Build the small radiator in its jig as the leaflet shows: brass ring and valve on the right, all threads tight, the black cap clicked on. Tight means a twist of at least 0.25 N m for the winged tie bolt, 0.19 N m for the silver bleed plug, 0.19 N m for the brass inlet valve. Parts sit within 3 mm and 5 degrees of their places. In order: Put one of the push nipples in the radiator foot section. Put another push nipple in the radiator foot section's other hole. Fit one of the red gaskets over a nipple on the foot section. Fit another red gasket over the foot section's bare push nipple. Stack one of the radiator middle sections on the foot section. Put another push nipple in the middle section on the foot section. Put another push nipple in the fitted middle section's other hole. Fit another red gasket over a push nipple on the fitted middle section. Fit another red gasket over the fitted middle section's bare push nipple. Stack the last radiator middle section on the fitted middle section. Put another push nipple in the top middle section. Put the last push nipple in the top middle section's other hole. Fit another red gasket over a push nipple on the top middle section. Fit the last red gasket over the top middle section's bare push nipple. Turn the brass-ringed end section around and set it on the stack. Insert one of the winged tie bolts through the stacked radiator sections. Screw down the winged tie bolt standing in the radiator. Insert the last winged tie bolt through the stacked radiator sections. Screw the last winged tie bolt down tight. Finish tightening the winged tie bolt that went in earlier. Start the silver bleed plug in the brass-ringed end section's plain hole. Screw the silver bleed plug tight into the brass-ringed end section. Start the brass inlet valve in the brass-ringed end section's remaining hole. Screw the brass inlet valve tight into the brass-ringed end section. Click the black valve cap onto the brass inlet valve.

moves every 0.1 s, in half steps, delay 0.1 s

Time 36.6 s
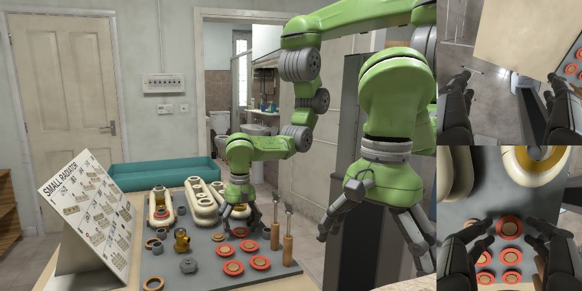C512 R514609429500600500597500523055t519465646i518535646m482535647r482465647e571549481 L556565334500600500444500583126t518574647i518426647m482426647r482574647e610528383

Rm500495500r500505500
R501500502t500505500i500495500m500495500r500505500
Rt500504500i500495500m500495500r500505500
Rt500504500r500504500
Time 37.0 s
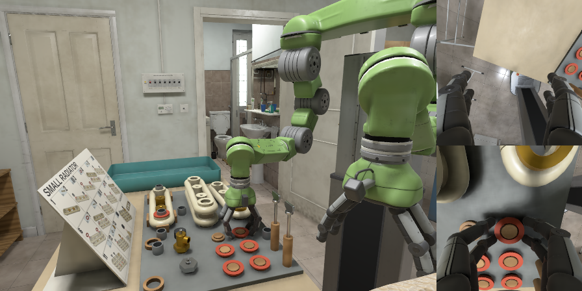C512 R514611429500600500597500523043t519471646i518529646m482529647r482470647e571549481 L556565334500600500444500583126t518574647i518426647m482426647r482574647e610528383

Rt500504499i500493499m500492498r500508498
R501498502t500510497i500484496m500482495r500518495
R500486500t500515495i500478493m500476491r500524492
R497468500t500512496i500482494m500480493r500520493
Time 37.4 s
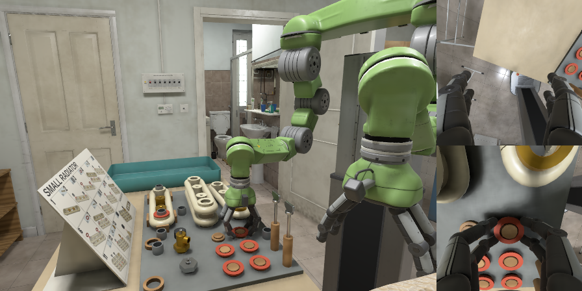C512 R514610429500600500597500523036t519474646i518526646m482526646r482473646e571549481 L556565334500600500444500583126t518574647i518426647m482426647r482574647e610528383

R485444496t499507498i500489497m500487496r500514496
R468428496t499504499i500494498m500493498r500509498
R441418507
R421420527i500493498m500491498r500510498
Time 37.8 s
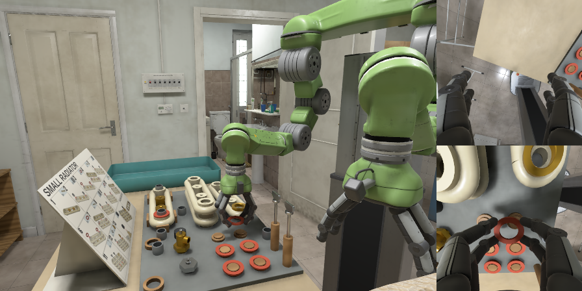C512 R509598428500600500597500523036t519474646i518526646m482526646r482473646e569546479 L556565334500600500444500583126t518574647i518426647m482426647r482574647e610528383

R406432547t500507498i500489497m500487497r500513497
R402448563t500508498i500487497m500486496r500514496
R400464574
R403476581i500488497
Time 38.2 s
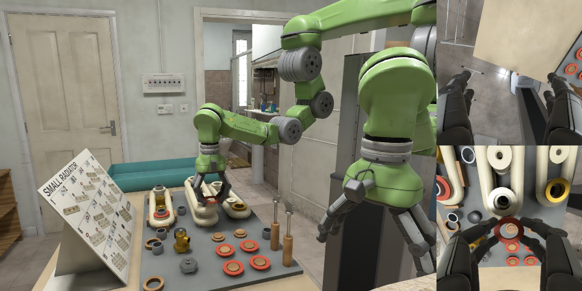C512 R487585440501600500597500523036t519474646i518525646m482526646r482473646e555538473 L556565334500600500444500583126t518574647i518426647m482426647r482574647e610528383

R404486586t499507498i500489497m500488497
R408494588i500490497r500513496
R410500591r500512497
R411506593t499506498m500489497
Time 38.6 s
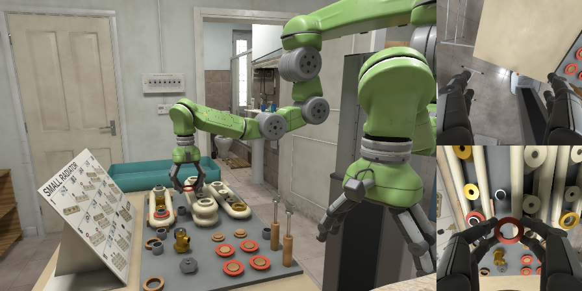C512 R469583456501600500597499523036t519474646i518526646m482526646r482473646e544535474 L556565334500600500444500583126t518574647i518426647m482426647r482574647e610528383

R414512596
R418516598
R422520600t500507498i500489497m500487497r500513496e430480533 Le499502498
R426524602t500508498i500488497m500486497r500515496
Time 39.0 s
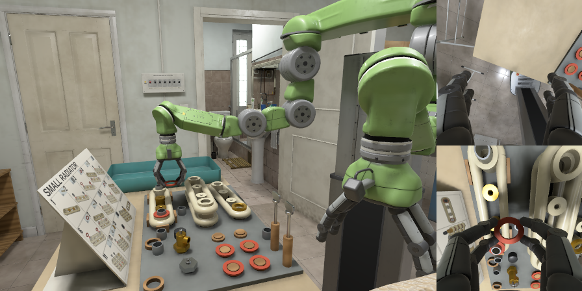C512 R449586479501600500597499523036t519474645i518526646m482526646r482473646e525530480 L556565334500600500444500583126t518574647i518426647m482426647r482574647e610528383

R433530602t500509498m500486496
R440534602
R456534590t499508498m500487496r500514496
R472530571t499507498i500489497m500488496r500513496
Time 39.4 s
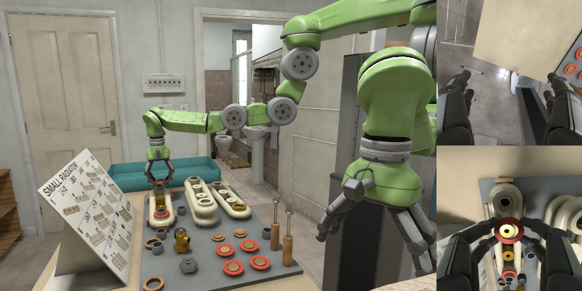C512 R437592497501600500597499523035t519474646i518526646m482526646r482473646e515527487 L556565334500600500444500583126t518574647i518426647m482426647r482574647e610528383

R489520540t499506498i500490497m500489497r500512497
hold
R503500498t500504499i500493498m500491498r500509498
Rt500503500i500494499m500493499r500508499
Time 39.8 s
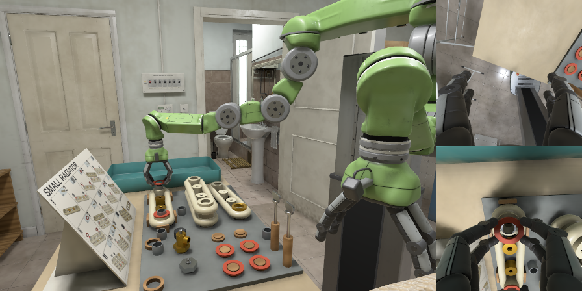C512 R434596505500600500597500523036t519474645i518526646m482526646r482473646e510526491 L556565335500600500444500583126t518574647i518426647m482426647r482574647e610528383

Rt500505499i500492498m500491498r500510497
Rt499507498i500490497m500489497r500513496
Rt499504499i500494499m500492498r500509498
Rm500493498r500508498
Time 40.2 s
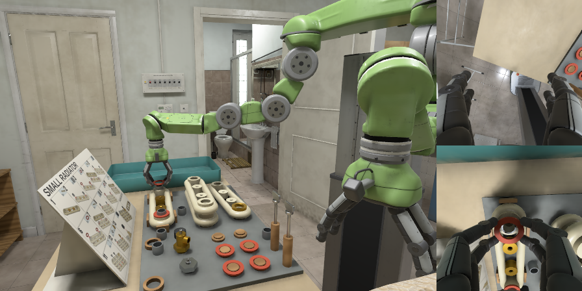C512 R434596504500600500597500523036t519474646i518526646m482526646r482473646e511526491 L556565334500600500444500583126t518574647i518426647m482426647r482574647e610528383

R503498498r500507498
hold
hold
hold
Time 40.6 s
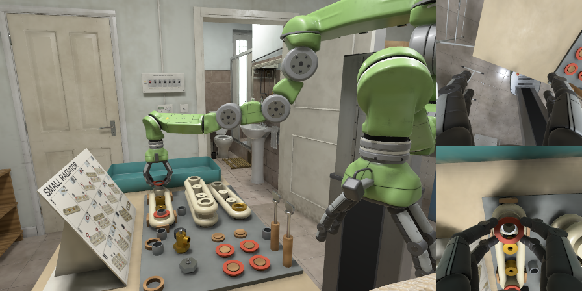C512 R434596504500600500597500523037t519474646i518526646m482527646r482473646e511527491 L556565334500600500444500583126t518574647i518426647m482426647r482574647e610528383

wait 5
R504496499
hold
R504496499
hold
hold
R503510500
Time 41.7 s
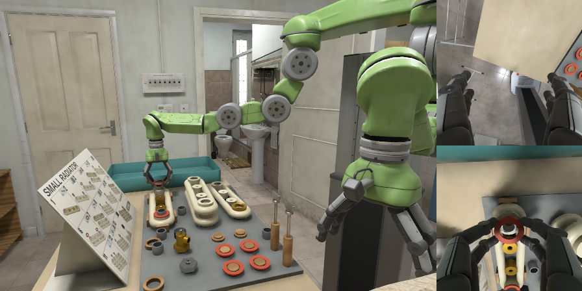C512 R435596504500600500597500523037t519474646i518526646m482527646r482473646e511527491 L556565334500600500444500583126t518574647i518426647m482426647r482574647e610528383

R502524503
R502528503
R503524500
hold
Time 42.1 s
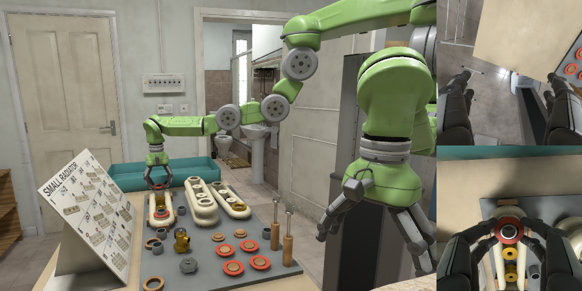C512 R434601505500600500597500523037t519474646i518526646m482527646r482473646e510528491 L556565334500600500444500583126t518574647i518426647m482426647r482574647e610528383

R502502499
hold
hold
R504500499t500503499i500495498m500494499r500506499
Rt500501500i500498500m500498500r500502500
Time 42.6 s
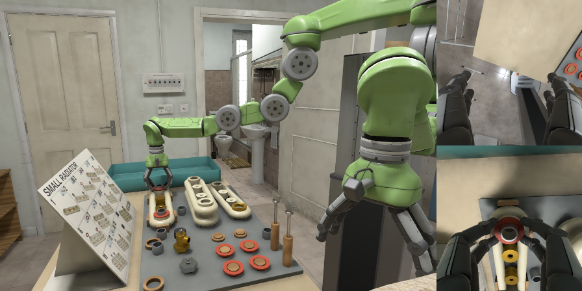C512 R434602505500600500597500523037t519474646i518526646m482527646r482473646e510528491 L556565334500600500444500583126t518574647i518426647m482426647r482574647e610528383

Rt500499500i500501500m500501500r500499500
Rt500499500i500501500m500501500r500499500
Rt500498500i500502500m500502500r500498500
Rt500497500i500503500m500502500r500498500
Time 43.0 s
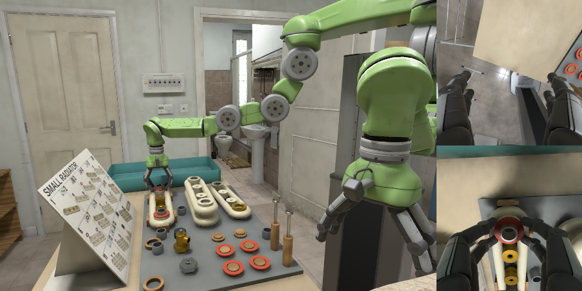C512 R434602504500600500597500523040t519472646i518528646m482528646r482471646e510528491 L556565334500600500444500583126t518574647i518426647m482426647r482574647e610528383

Rt500494500i500506500m500506500r500495500
Ri500506500r500494500
Rr500496500
Rm500502500
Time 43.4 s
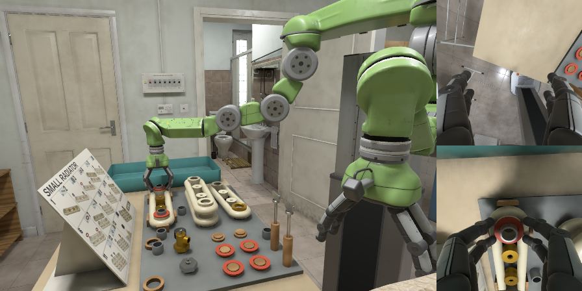C512 R434602505500600500597500523050t519467646i518533646m482533646r482467646e510528491 L556565334500600500444500583126t518574647i518426647m482426647r482574647e610528383

R503494500t500497500i500503500m500503500r500498500
R506474498t500491500i500508500m500509500r500492500
R513452493t500486500i500513500m500514500r500487500
R535438477t500483500i500517500m500517500r500483500
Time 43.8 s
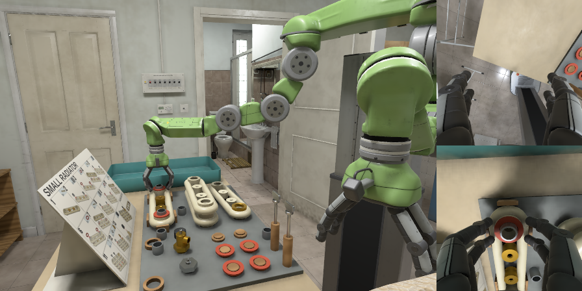C512 R435600504500600500597500523058t519463646i518537646m482537646r482463646e511528491 L556565334500600500444500583126t518574647i518426647m482426647r482574647e610528383

R564440459t500486500i500515500m500514500r500486500
R588448447499498498500m500509500r500491500
R596458441i500504500
R599470439
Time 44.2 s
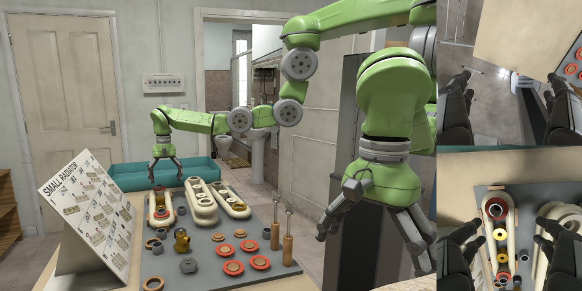C512 R445589498499600500597501523094t519445646i518555646m482554647r482446646e523530487 L556565334500600500444500583126t518574647i518426647m482426647r482574647e610528383

R599480436
R599488436
R597496440
R584504450499498496500
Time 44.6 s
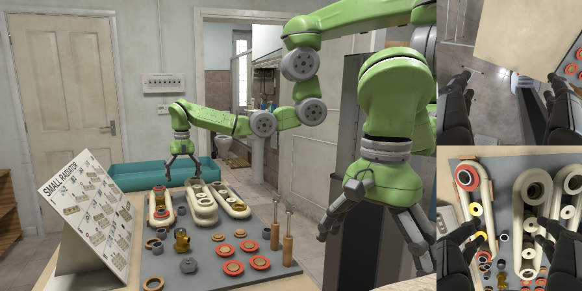C512 R466584485499600500597501524096t519444646i518556646m482556647r482444646e543534482 L556565334500600500444500583126t518574647i518426647m482426647r482574647e610528383

R565510461
R536510479
R514506492499500498500
hold
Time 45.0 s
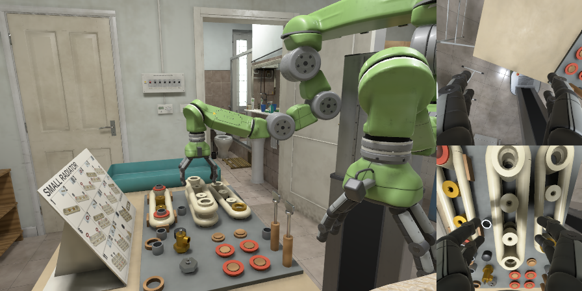C512 R479585477500600500597500524096t519444646i518556646m482556647r482444646e555536480 L556565334500600500444500583126t518574647i518426647m482426647r482574647e610528383

hold
R501498502
hold
hold
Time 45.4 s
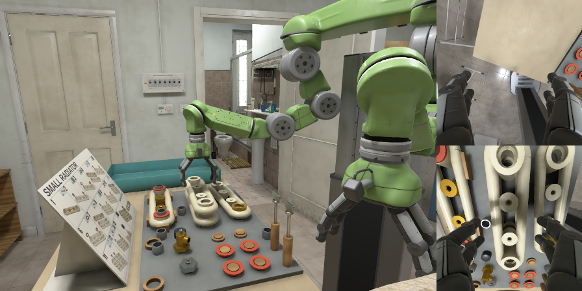C512 R479585477500600500597500524096t519444646i518556646m482556647r482444646e555536480 L556565334500600500444500583126t518574647i518426647m482426647r482574647e610528383

hold
R501500502
hold
hold
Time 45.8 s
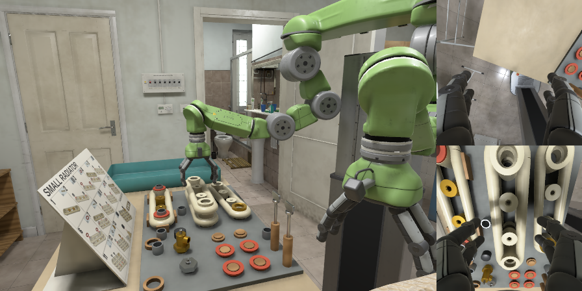C512 R479585477500600500597500524096t519444646i518556646m482556647r482444646e555536480 L556565334500600500444500583126t518574647i518426647m482426647r482574647e610528383

hold
R503526500
R503554500
R503560500
R500546500t500507500i500496500m500498500r500503500
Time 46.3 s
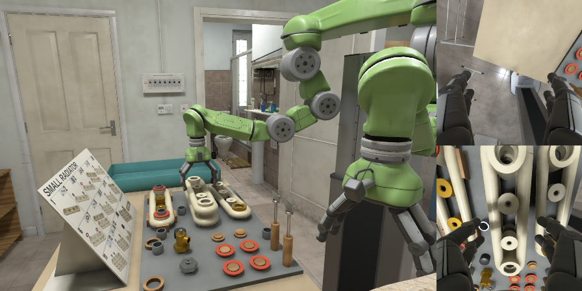C512 R479591477501600500597500524096t519444646i518556646m482556647r482444646e555539480 L556565334500600500444500583126t518574647i518426647m482426647r482574647e610528383

R501528502501500502500t500509500i500491500m500492500r500509500
Rt500507500i500489500m500488500r500512500
R503500500t500506500i500494500r500505500
Rt500496500i500498500m500499500
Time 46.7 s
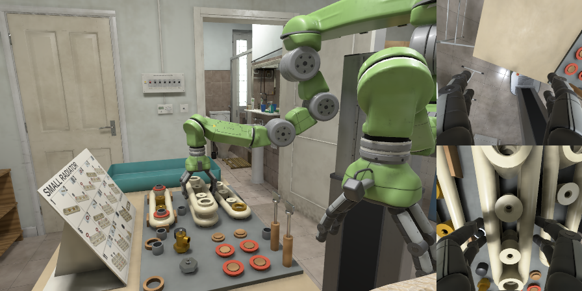C512 R479598477500600500597500524082t519451646i518549646m482549647r482451646e556542480 L556565334500600500444500583126t518574647i518426647m482426647r482574647e610528383

Rt500506501i500485500m500487500r500516500
Rt500517500i500470497m500472497r500530497
Rt500525498i500461493m500462493r500540493
Rr500540492
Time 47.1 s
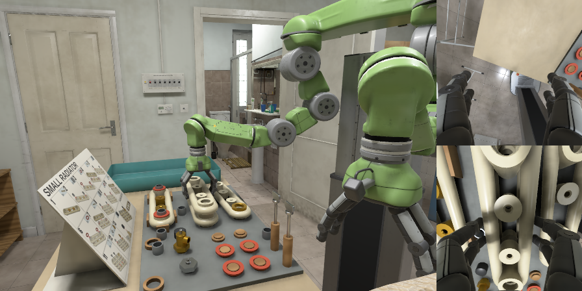C512 R479598477500600500597500524079t519452647i518547646m482547647r482452647e556542480 L556565334500600500444500583126t518574647i518426647m482426647r482574647e610528383

Ri500462492
hold
R500488500
R496470501
R474456499
R444452498
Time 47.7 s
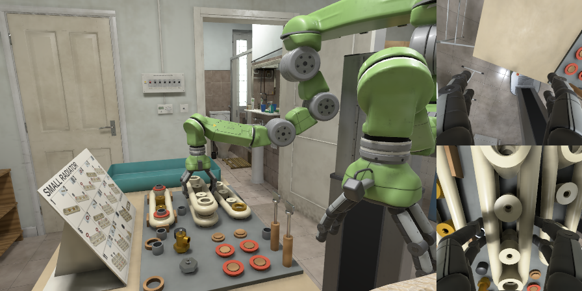C512 R478595477500600500597500524079t519452647i518547646m482547647r482452647e554540480 L556565334500600500444500583126t518574647i518426647m482426647r482574647e610528383

R422458497
R410470498
R407484497
R406492499
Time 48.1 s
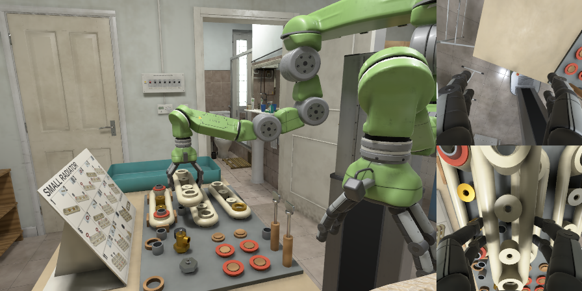C512 R464589476501600500597499525079t519452647i518547646m482547647r482452647e540536479 L556565334500600500444500583126t518574647i518426647m482426647r482574647e610528383

R413496498
R424502497
R447502498
R476498497
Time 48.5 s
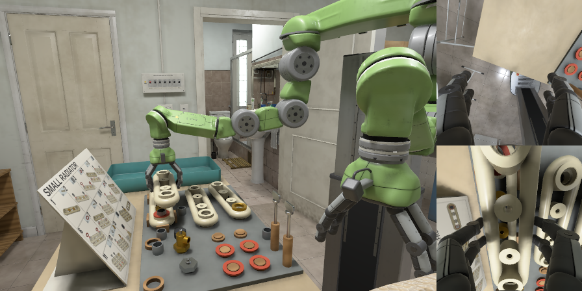C512 R444590476501600500597499525079t519452647i518547646m482547647r482452647e519530479 L556565334500600500444500583126t518574647i518426647m482426647r482574647e610528384

hold
hold
hold
R503494500
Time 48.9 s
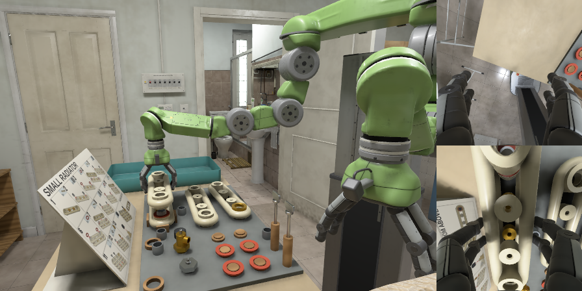C512 R442590475500600500597500524079t519452647i518547646m482547647r482452647e519531479 L556565334500600500444500583126t518574647i518426647m482426647r482574647e610528384

hold
hold
hold
hold
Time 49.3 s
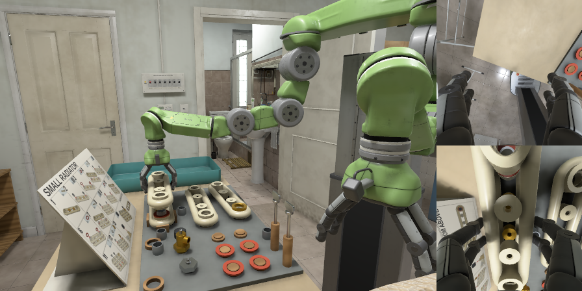C512 R442591475500600500597500524079t519452647i518547646m482547647r482452647e519531479 L556565334500600500444500583126t518574647i518426647m482426647r482574647e610528383

hold
hold
hold
R504494499
hold
